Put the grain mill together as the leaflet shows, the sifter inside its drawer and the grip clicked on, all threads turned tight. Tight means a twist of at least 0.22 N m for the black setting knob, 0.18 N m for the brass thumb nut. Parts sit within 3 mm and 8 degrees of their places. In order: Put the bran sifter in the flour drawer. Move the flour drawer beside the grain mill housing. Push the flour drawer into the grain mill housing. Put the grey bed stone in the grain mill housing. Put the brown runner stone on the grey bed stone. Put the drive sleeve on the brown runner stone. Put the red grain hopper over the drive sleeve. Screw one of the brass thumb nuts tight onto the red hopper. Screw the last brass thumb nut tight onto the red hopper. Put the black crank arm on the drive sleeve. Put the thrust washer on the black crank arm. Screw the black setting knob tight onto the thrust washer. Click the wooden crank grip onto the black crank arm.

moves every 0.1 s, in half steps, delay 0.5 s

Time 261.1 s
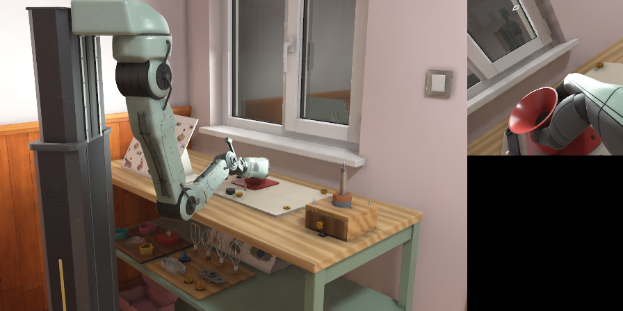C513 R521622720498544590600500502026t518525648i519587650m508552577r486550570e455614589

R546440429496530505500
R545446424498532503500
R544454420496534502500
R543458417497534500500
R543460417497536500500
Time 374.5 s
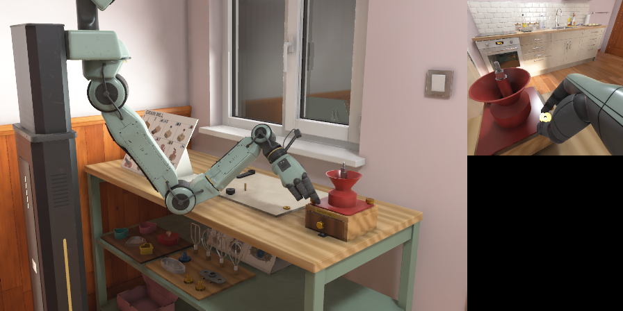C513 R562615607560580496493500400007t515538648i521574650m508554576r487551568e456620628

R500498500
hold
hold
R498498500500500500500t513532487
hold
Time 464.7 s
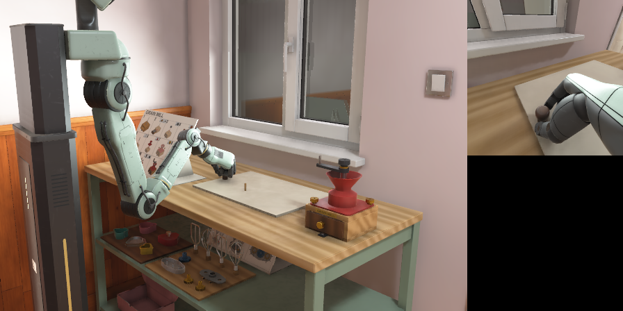C513 R489631736506582557599500490008t520536649i521575650m508553590r487548580e416632641

R526446480m500500496r500500497
R548436463501504504500m500500496r500501497
R561438447501508504500m500500496r500501497
R565442438499510504500
R566448434499512504500m500501497r500501497
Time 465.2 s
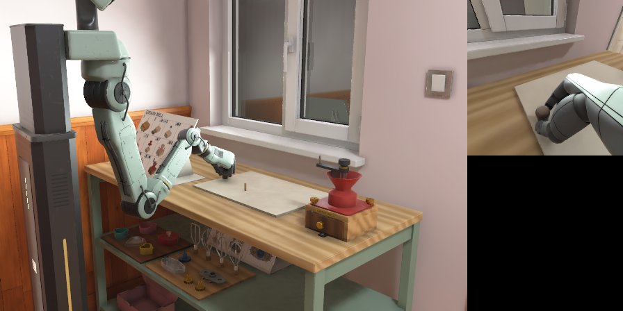C513 R490628736506582557599500490005t519538648i521572649m508553584r487549575e418632643

R567456430499514504500
R566462426498514501500
R564466423498514501500m500500499r500502499
R563468421498514501500
R562470418498514501500
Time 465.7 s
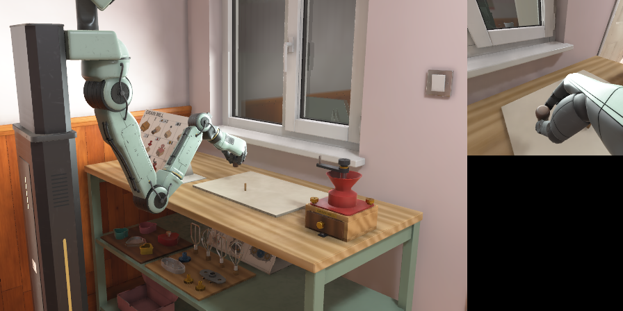C513 R506611721507582557598504482005t519538648i521573650m508553578r487550570e430627648

R560470418498516501500
R558472418498516500500
R558470416498516500500
R556470415498514500500
R554468415498514500500
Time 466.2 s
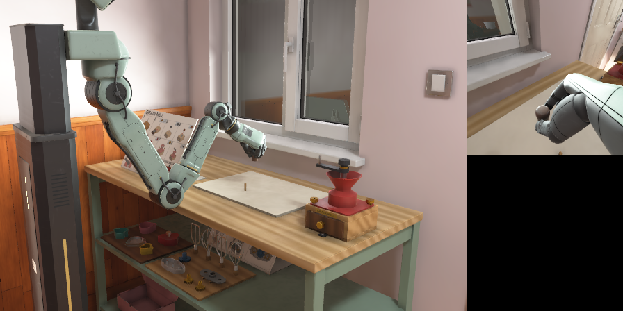C513 R523602702512583555595506470006t519538648i521573650m508554576r487552568e444623645

R552466414498516500500
R548462415498516500500
R546460415499514498500
R546458415499514498500
R544456414499514498500
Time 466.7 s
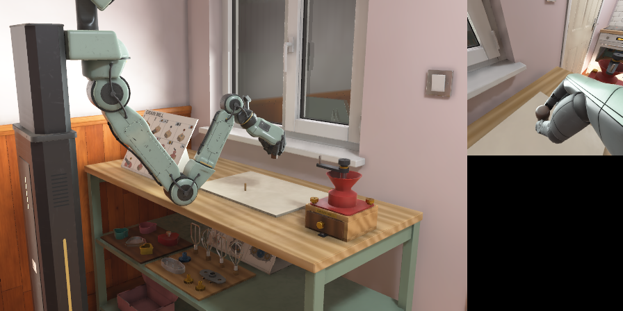C513 R539594679519583552590506457006t519538648i521573650m508554576r487552568e456617639

R540454413499514498500
R538454415499514496500
R536454414501516496500
R534460414501518496500
R529478418500520494500
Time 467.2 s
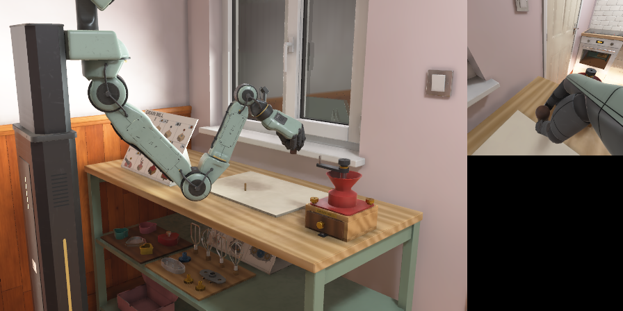C513 R553583655527583548584505445006t519538648i521573650m508554576r487552568e469609631

R521502431498520493500
R511522457497516495500
R505530481497512497500
R501520496
R500508500
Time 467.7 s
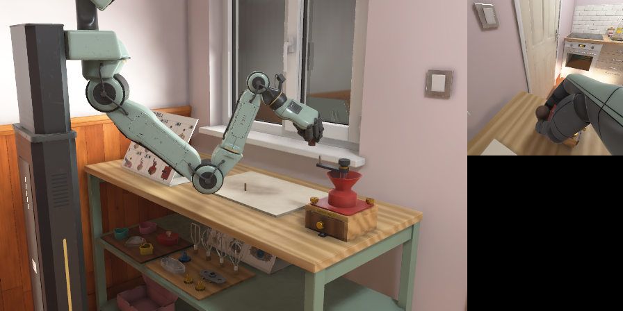C513 R565571628537582543573502432006t519538648i521573650m508554576r487552568e478602620

hold
hold
hold
R500504502
R498508500
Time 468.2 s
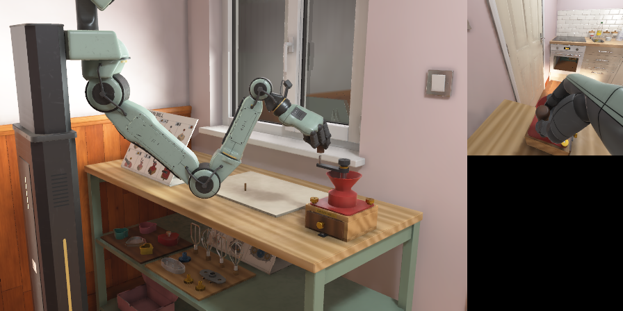C513 R567576622543582539567500426006t519538648i521573650m508554576r487552568e475605619

R498510500
R498510500
R500510500
R500508500
R500508500
R500508500
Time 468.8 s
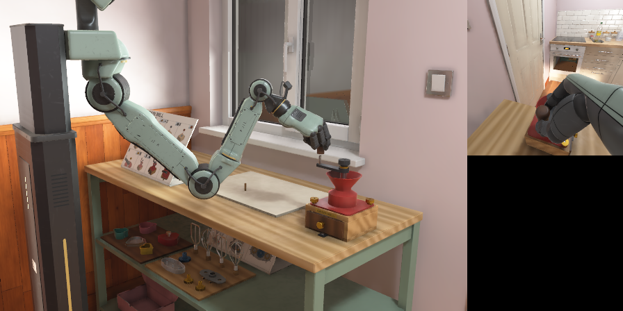C513 R567577622543582538567499426006t519538648i521573650m508554576r487552568e474606619

hold
hold
hold
R500502500
R500510500t506536484
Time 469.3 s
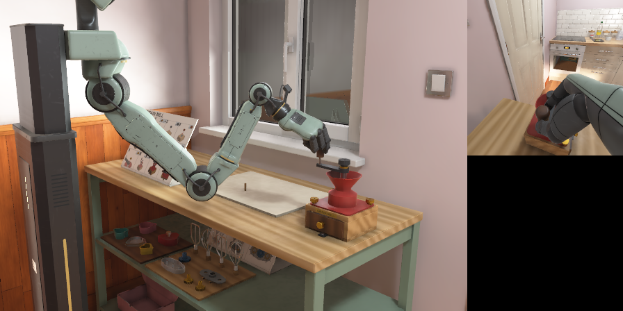C513 R567580622543582538567499426006t519538648i521573650m508554576r487552568e472608619

R500518500
R500522502
R500522502
R500522500
R500522500
R500526500
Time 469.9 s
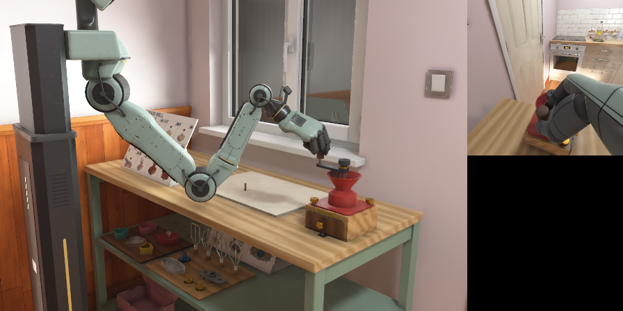C513 R567582622543582538567499426006t520538648i521573650m508554576r487552568e471609619

R502532500
R502528500t502535485
hold
hold
hold
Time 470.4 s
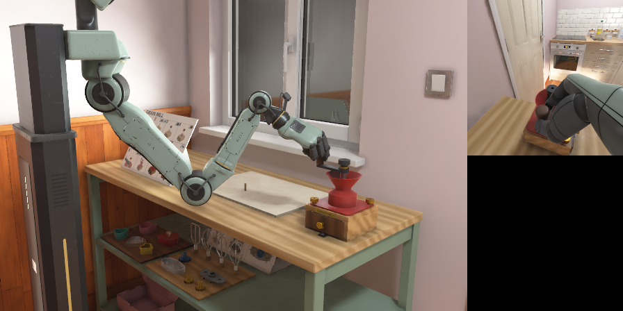C513 R567586622544581538567499426005t522539648i521573649m508554576r487552568e467612619

R502518500t500535485
R502522500
hold
Rt501536484
hold
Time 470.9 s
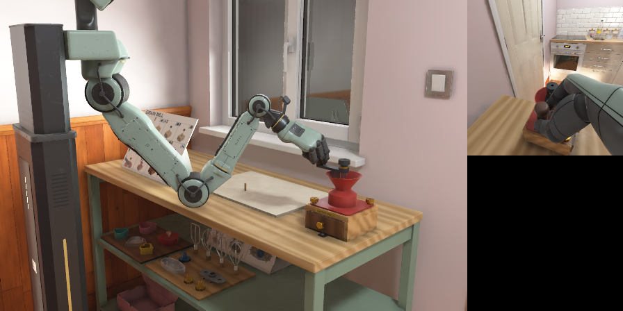C513 R567588622544581538567499426005t523539648i521573649m508554576r487552568e466613619

hold
R503526503
R503528503
hold
R504528501
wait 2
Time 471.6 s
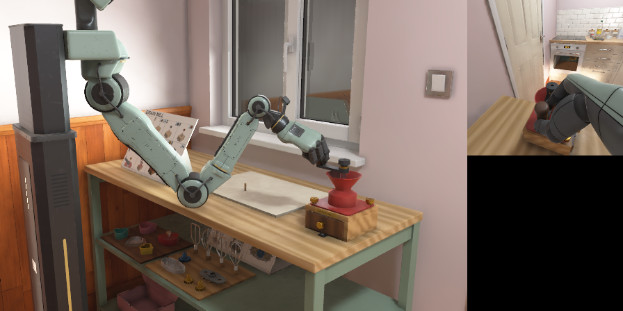C513 R567588622545581538567498426005t523538648i521572649m508554576r487552568e466613619

R503520503
R503512503500500506500
R504504501
R502500500
R502500500
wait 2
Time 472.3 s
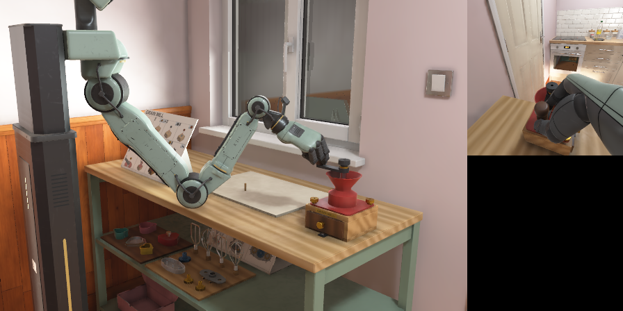C513 R567588622544581538567498426005t523539648i521572649m508554576r487552568e466613619

Rt502528490i505473489
Rt500510497i501490497
Rt500499500i499500500
Ri499500500
Ri500501500
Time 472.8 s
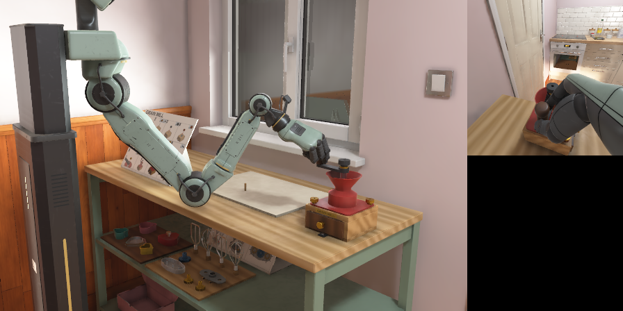C513 R567588622543582538567500426005t522539648i521573649m508554576r487552568e467612619

Rt500500499
Rt500498499i500502499
Rt499493500i499507500m500499503r500498503
Rt498489501i498513500m500500505r500497507
Rt498492501i498513500m500499509r500497508
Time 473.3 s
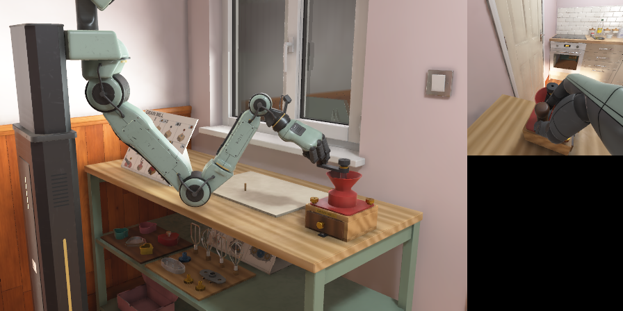C513 R567588622543582539567500426009t522536648i521575650m508554576r487552568e467612619

Rt498497501i498511500m500499509r500499507
Rt499500500i499507500m499500507r500500505
Ri499504500m499500504r500500503
hold
Ri499501501
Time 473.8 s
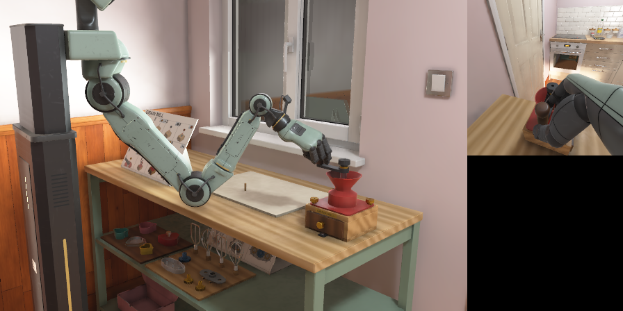C513 R567588622543582538567500426024t521526649i520585649m508553581r487549574e467612619

Ri499500501m500500501
Ri500499501
Ri500498500
R500498500i500497500
R498476500
R498452500i500497500
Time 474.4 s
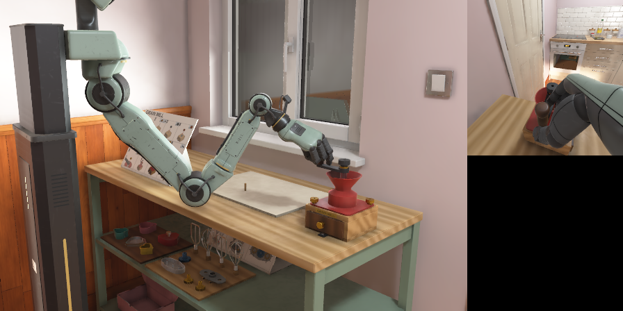C513 R567588622543582538567499426025t520526649i519590650m508552589r487549579e467612619

R497434497i500497500
R495436497
R497462497
R500488500
hold
hold
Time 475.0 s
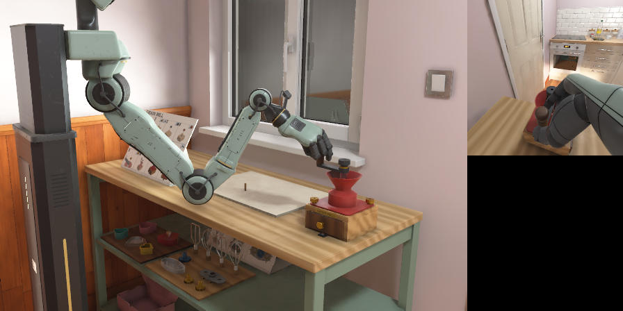C513 R566579621543582538567500426024t520526649i520587650m508552589r487549579e473607619

R503502503t499501500i500497500
R505504503t500505500i501493500
Rt500508500i501490500
Rt500510500i501489500
Rt500510500i501492500
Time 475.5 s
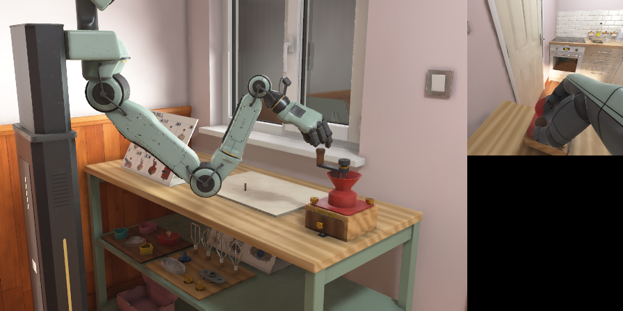C513 R566574621543582538567500426023t520526649i520586650m508552589r487549579e476604619

Rt500510500i501494500
Rt500500499i500496499
Rt500499500i500499500
Rt500501500i500498500
hold
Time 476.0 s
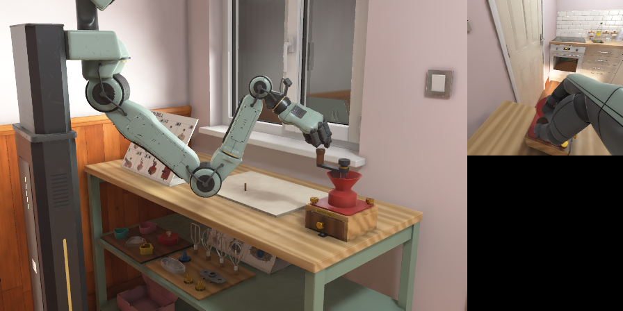C513 R567574622543582539567500426009t520536649i521575651m508552589r487549579e476604619

Rt500502500i500499500
Rt500503499i501495499m500500499
Rt500501500i500499500m501500500
Rt500501500i500498500
R500502500i499503501m500500501
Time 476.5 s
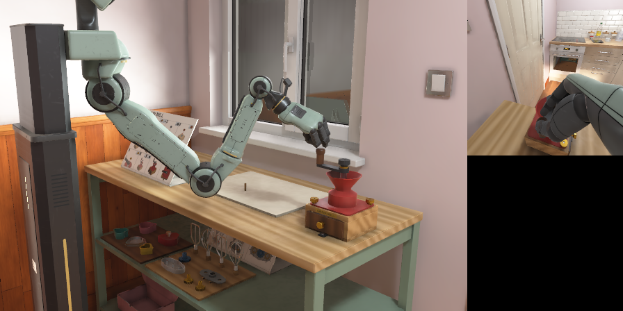C513 R567574622543582539567500426001t520541648i522570650m508552589r487549579e476604619

R500508500i500502500
R500516500
R500518500
R500518500
R502524500i500499500
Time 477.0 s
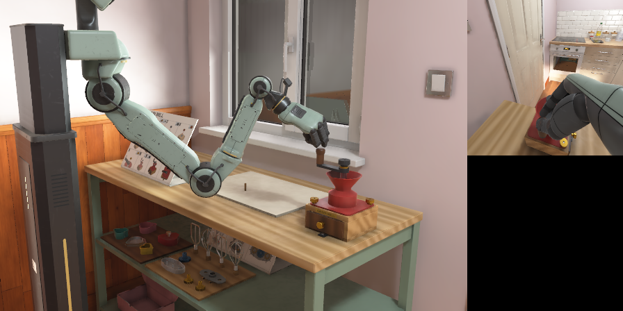C513 R567574622543582538567500426000t520543648i522567650m508552589r487549579e476604619

R502526500t498504499i500495499m500500498r500500499
R504526501t498506498i500493498m500499496r500500496
hold
Ri501494498m500500496r500500496
Rm500500496r500500497
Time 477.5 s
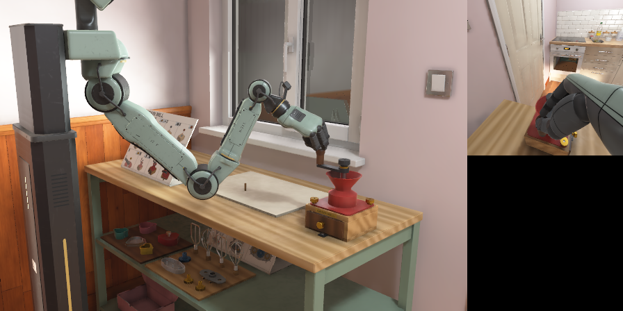C513 R567577621544581539567499426000t522543648i522569650m508552590r487549579e473606619

R502516500
R500494500t498499499i499502499m500500501r500500501
R495474495t497489500i497512500m500500503r500500505
R478464480t498483501i497517500r500500506
R464462470i498515501m500500503
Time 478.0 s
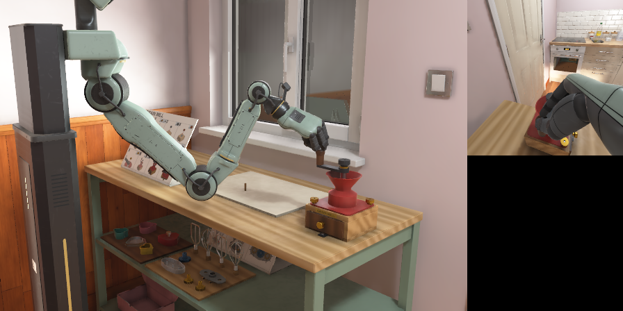C513 R566577621544581539567499426000t522543648i522567650m508552584r487549574e473607619

R467472473m500500503r500500502
R478484480
Rm500501502
R499498498
hold
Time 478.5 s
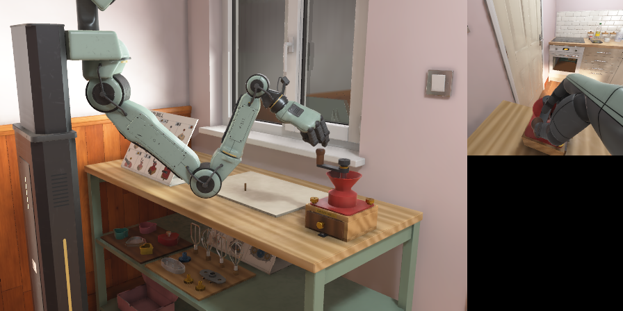C513 R562571617543582538567499426019t520529649i520583650m508552586r487549579e476604616

hold
R500498500
R500490500e500490500
R500474500e498474500
R498460500e500460500
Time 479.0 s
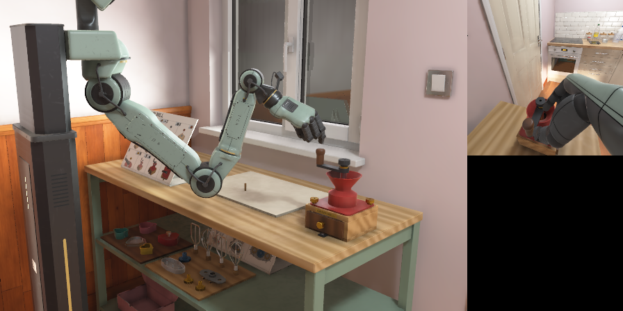C513 R559569615543582539567500426023t519527649i520586650m508553589r487549580e477603614

R498450500e504452499
R500448500e506450500
R500454500e504454501
R500462502e500460500
R500462502e498462500
R500460500e500460500
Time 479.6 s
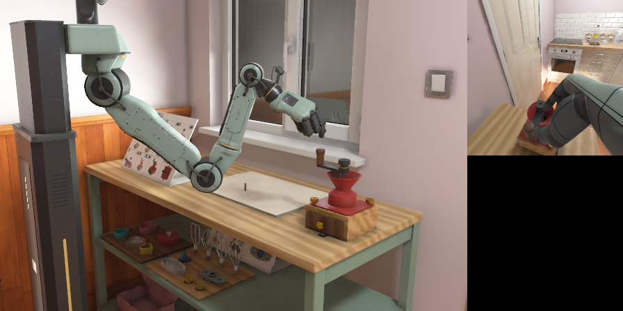C513 R559560615543582539567500426023t519527649i520586650m508553589r487549580e477595614

R500462500e500460500
R500468500e496466501
R500482500e492478500
hold
hold
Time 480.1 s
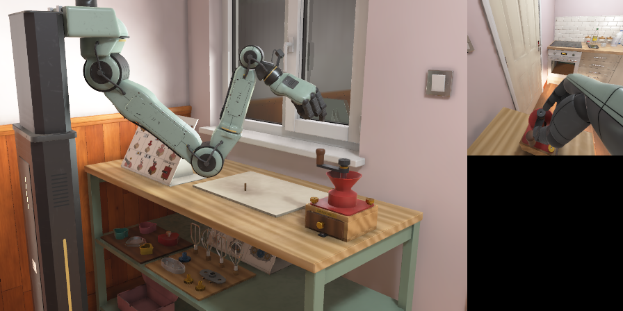C513 R559549615543582539567500426023t519527649i520586650m508553589r487549580e478583614

hold
hold
hold
hold
hold
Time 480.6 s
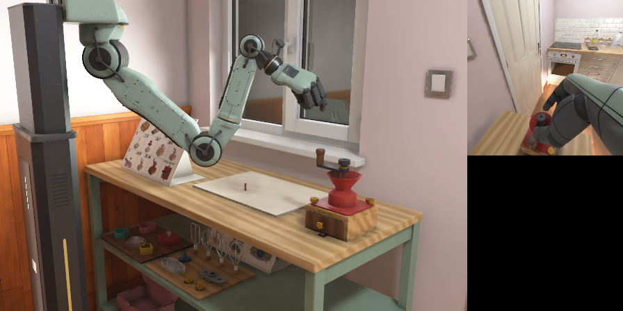C513 R559544615542582539567500426023t519527649i520586650m508553589r487549580e477578614

hold
hold
hold
hold
hold
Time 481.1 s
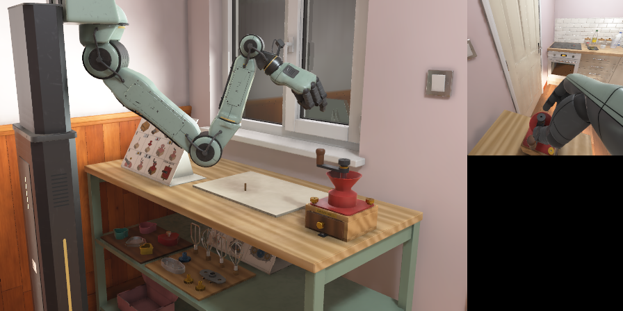C513 R559544615543582539567500426023t519527649i520586650m508553589r487549580e477578614

hold
hold
hold
hold
hold
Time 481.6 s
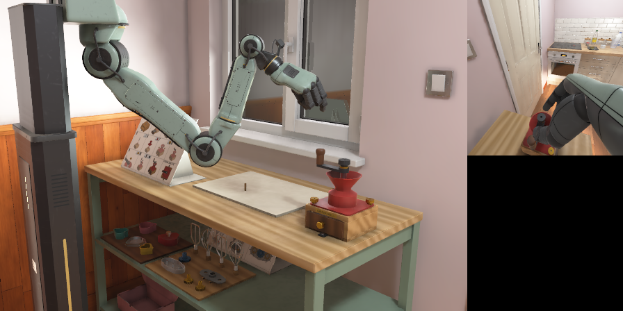C513 R559544615543582539567500426023t519527649i520586650m508553589r487549580e477578614

done
